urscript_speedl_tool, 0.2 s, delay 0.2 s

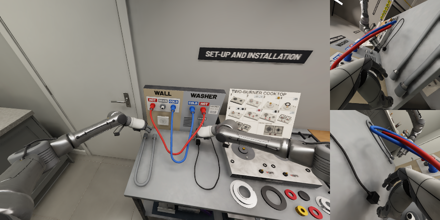R 233 665 525, 5 91 42, -99 0 13, 55, tips 13 15 134, 26 86 135, 7 86 136, -11 43 71. L -148 649 578, 15 90 41, -99 12 9, 54, tips 13 -16 134, 26 -86 135, 7 -86 135, -11 -43 71. Base. Camera 1591, 0 62 78, 100 0 0

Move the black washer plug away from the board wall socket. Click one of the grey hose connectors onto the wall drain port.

speedl(in_tool([0.032, -0.002, 0.079, -0.01, 0.00, -0.02]), a=5) # right
rq_move(147) # right
set_thumb([0.000, 0.005, 0.000]) # right
set_index([0.000, -0.011, 0.000]) # right
set_middle([0.000, -0.008, 0.003]) # right
set_ring([0.000, 0.000, 0.000]) # right
speedl(in_tool([0.048, 0.008, 0.098, -0.03, 0.00, -0.06]), a=5) # left
rq_move(150) # left
set_thumb([0.001, -0.006, 0.000]) # left
set_index([0.000, 0.011, 0.000]) # left
set_middle([0.000, 0.011, 0.000]) # left
set_ring([0.000, 0.000, 0.000]) # left
set_base([0.000, 0.000, 0.00])
